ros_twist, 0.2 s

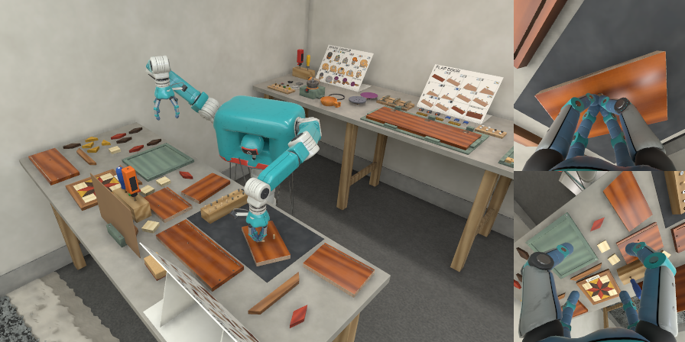R 369 -287 344, -1 0 -100, 99 -13 -1, 96, tips 0 -55 123, 55 0 123, 0 55 123, -55 0 123. L 637 272 43, 0 0 -100, -39 -92 0, 0, tips 0 6 124, 8 0 124, 0 -7 124, -8 0 125. Base. Camera 1568 715 967, -77 -37 -52, -42 91 -2

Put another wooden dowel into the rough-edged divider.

right_twist: {linear: {x: 0.000, y: 0.000, z: 0.000}, angular: {x: 0.00, y: 0.00, z: 0.00}}
right_gripper: {position: 0.096}
right_thumb: {thumb_x: 0.000, thumb_y: 0.000, thumb_z: 0.000}
right_index: {index_x: 0.000, index_y: 0.000, index_z: 0.000}
right_middle: {middle_x: 0.000, middle_y: 0.000, middle_z: 0.000}
right_ring: {ring_x: 0.000, ring_y: 0.000, ring_z: 0.000}
left_twist: {linear: {x: -0.016, y: -0.010, z: 0.108}, angular: {x: 0.00, y: 0.00, z: 0.00}}
left_gripper: {position: 0.019}
left_thumb: {thumb_x: 0.000, thumb_y: 0.062, thumb_z: 0.003}
left_index: {index_x: 0.061, index_y: 0.000, index_z: 0.008}
left_middle: {middle_x: 0.000, middle_y: -0.069, middle_z: 0.007}
left_ring: {ring_x: -0.070, ring_y: 0.000, ring_z: 0.009}
cmd_vel: {linear: {x: 0.000, y: 0.000}, angular: {z: 0.00}}
